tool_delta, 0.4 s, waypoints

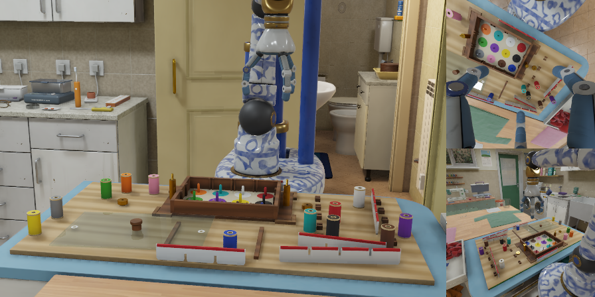R 126 196 1318, 0 100 0, 98 0 -21, 118, tips 0 -67 147, 58 34 147, -58 34 147. Base. Camera 501, 0 25 97, 100 -1 0

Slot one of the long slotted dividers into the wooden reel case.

R452529530499498506474t500510500i485492500m515492500 B500500500
